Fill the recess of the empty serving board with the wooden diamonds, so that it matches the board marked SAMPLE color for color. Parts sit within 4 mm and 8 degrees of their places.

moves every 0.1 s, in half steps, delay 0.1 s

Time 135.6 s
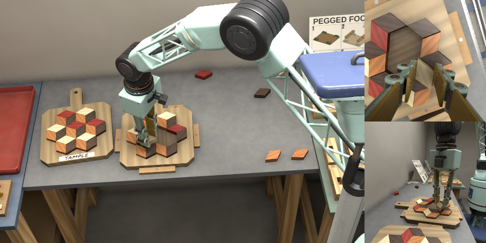C550 R449856531500600500453500412033e527700479

R505508508477500512500
R501510509479500511500
R496508500492500505500
R492510495513500494500
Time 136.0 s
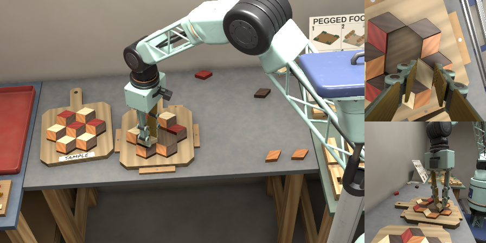C550 R449857532494599489453487413033e529702485

R495510492524500489500
R500510496513500501500
R507512503496500519500
R508508505486500526500
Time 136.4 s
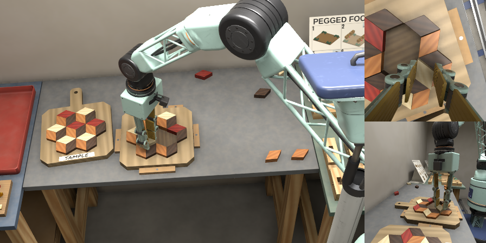C550 R448860531495600497453495412033e528700482

R506504501487500520500
hold
hold
R500500500
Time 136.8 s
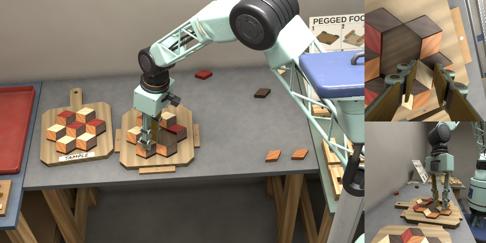C550 R449861532483598490454483413033e532699486

hold
R500500500500500500513
hold
hold
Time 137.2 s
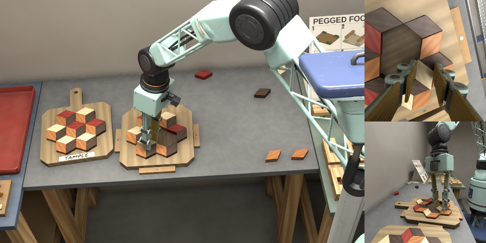C550 R449861532484598490454483413034e532699486

hold
R499500498
R491500494
R485500488
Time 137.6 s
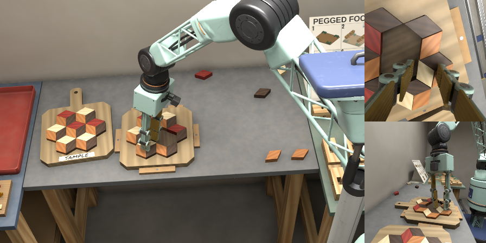C550 R449861532484598490454483413047e532699486

R489500490
hold
hold
hold
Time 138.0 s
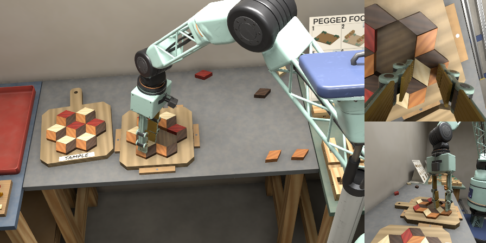C550 R447861530484598490454483413047e531700485

R503498505503500498500
R505492508510502496495
R508478509518502491500
R515468509525506487500
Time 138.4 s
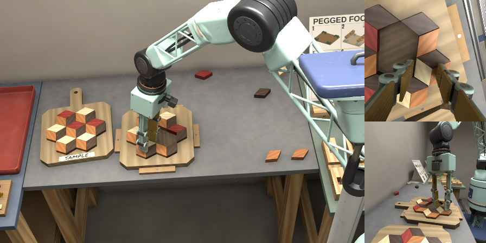C550 R448860531485599494453488412043e531698482

R536472522519518488500
R561484540508532495500
R578496555501538497500
R582496555499538498500
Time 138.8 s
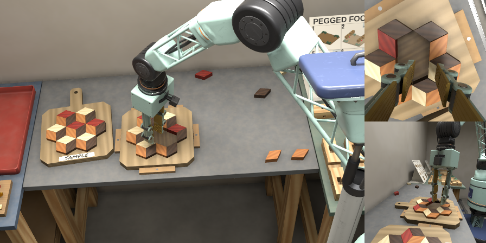C550 R455855536491599506442500419042e535693479

R583500556501538497500
R583500556501538497500
R583500556502538499500
R583500556501538497500
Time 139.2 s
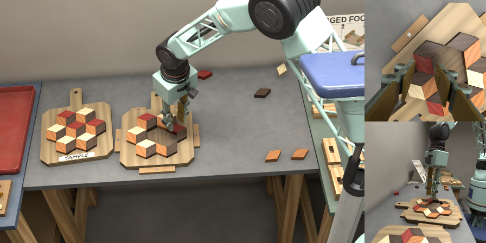C550 R473855548493599507421499438042e544690485

R583498556501538497500
R581500557501538497500
R583500556503538498500
R583502556505538497500
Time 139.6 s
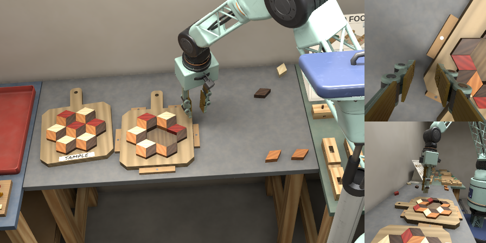C550 R493855562495600509406498467042e555688493

R583500556505538497500
R583500556506540498500
R583500556508538497500
R583500556508538497500
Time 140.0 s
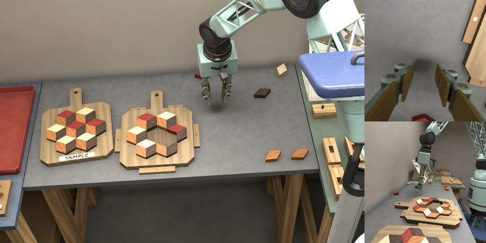C550 R509855573498599512400499492042e561687497

R581500557507538496500
R581500557507538496500
R580500556507538496500
R583500556507538496500
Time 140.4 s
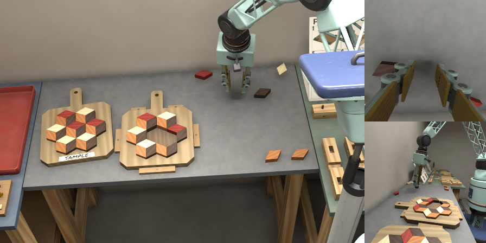C550 R529855587503599516403499524042e571688503

R581500557508538495500
R580500558508538495500
R580500558507538493500
R581504557506538494500
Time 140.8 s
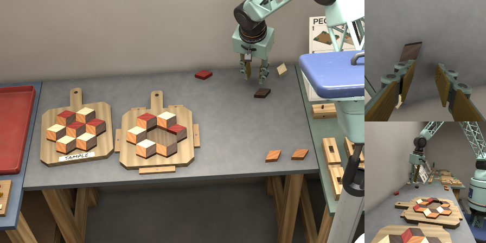C550 R547855599509598518414499550042e577690510

R576510556504538495500
R571516552504538495500
R557520542502532496500
R543518530502522496500
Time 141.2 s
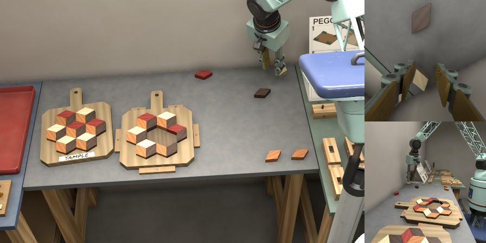C550 R563858611516598515431500573042e582695518

R522510517
hold
R497498499
R498498501502500499500
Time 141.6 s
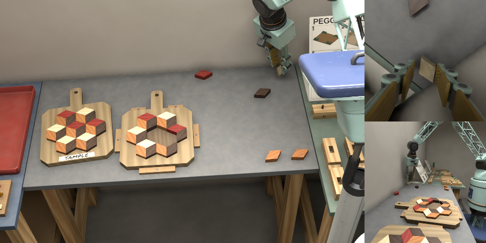C550 R567859614518597515436500577042e583697520

R498504501
R499518506
R499532510
R498534508
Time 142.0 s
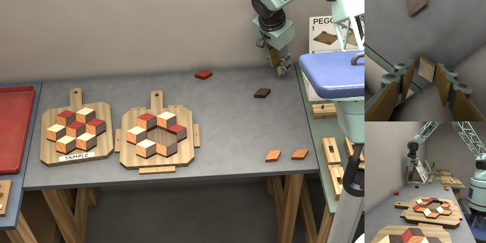C550 R567862615518597515436500577042e582699523

R498526504
hold
R500504500
hold
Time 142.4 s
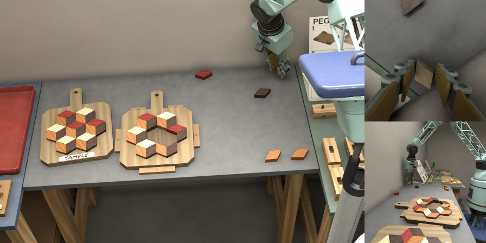C550 R566866615519597515436500577042e581701524

R500500500500500500483
hold
hold
hold
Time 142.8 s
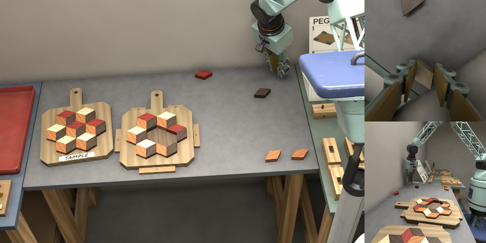C550 R566866615518597515436500577034e581701524

hold
hold
R502500480
R501498461
R501498450
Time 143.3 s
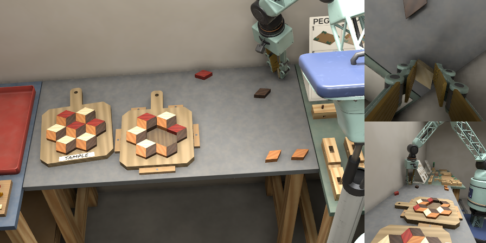C550 R567866611518597516436500577033e581699522

R502502454500500500513
R502502470
hold
hold
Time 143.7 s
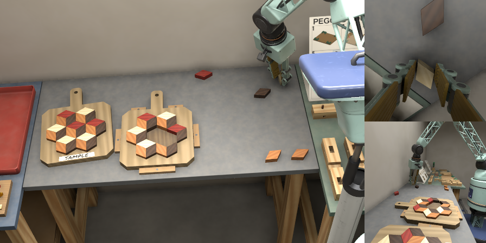C550 R567866605518597517436499577047e581696518

R501498502496502500500
R504480502493502507500
R509462506487500513500
R521464518486500516500
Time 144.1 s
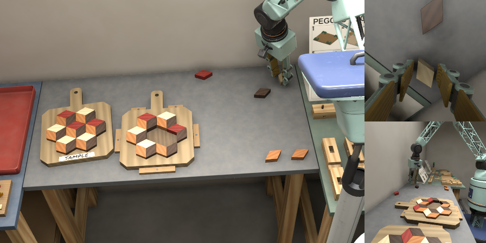C550 R568862605514598511437500577047e585695519

R529482527487500517500
R523494521491500513500
hold
hold
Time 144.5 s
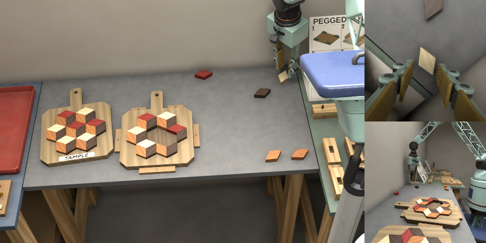C550 R572859609506600505437500578047e592695522

hold
R502500499
hold
hold
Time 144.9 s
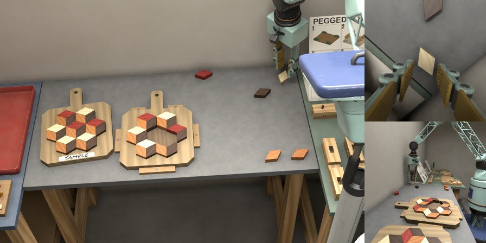C550 R572860609506600505437500577047e592695522

R502500499
hold
hold
hold
R498516501
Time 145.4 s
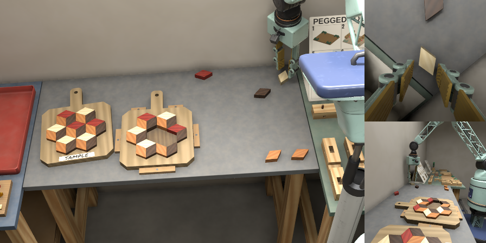C550 R572860609506600505437500578047e592695521

R498530504
R498532504
R500518500
R500506500
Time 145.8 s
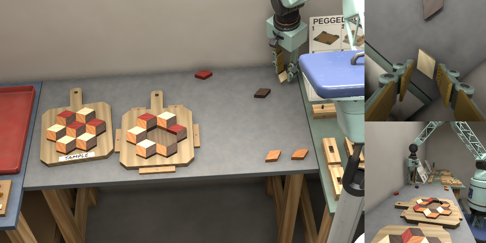C550 R572865609506600505437500577047e591698524

hold
hold
R500500500500500500478
hold
hold
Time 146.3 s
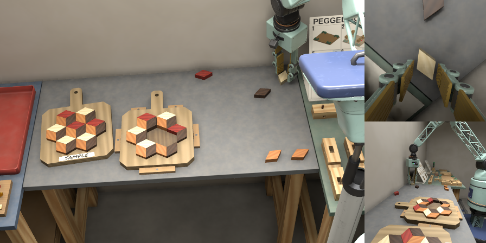C550 R572865609506600505437500577036e591698524

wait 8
R498500501
hold
hold
hold
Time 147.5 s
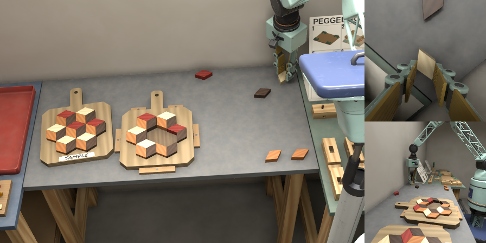C550 R572865609506600505437500577033e591698524

R500476500
R496454498500496500500
R478444483500484500500
R455456470499470498500
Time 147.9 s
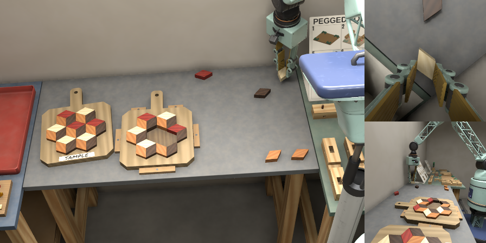C550 R570858608506600506433499574033e591694520

R434468456499462498500
R426480450497460499500
R422492448498462501500
R421498446498462501500
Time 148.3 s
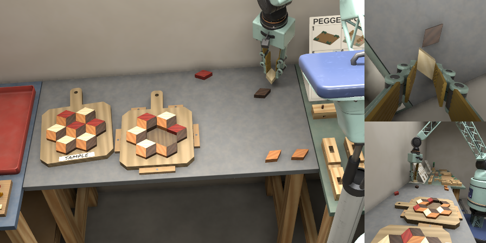C550 R555853598505600508415500552033e584689511

R422500445497462502500
R421502446497462502500
R421500446497462502500
R419500447499462503500
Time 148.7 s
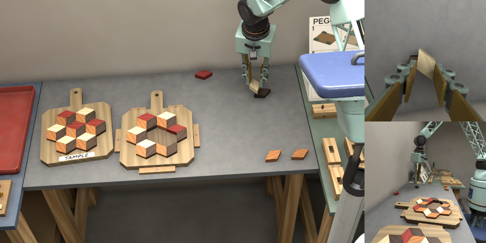C550 R540853588504600508404501529033e577687506

R422498448499462503500
R422500448497462502500
R422502448497462502500
R422502448497462502500
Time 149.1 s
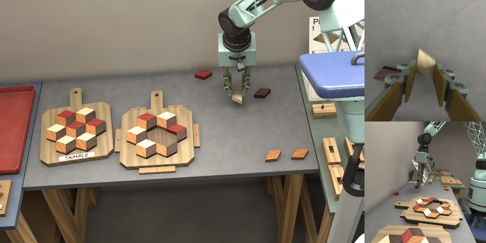C550 R521853575501600509400501497033e567686498

R422500448499462503500
R420500449499460503500
R421500446497462502500
R422500448497462502500
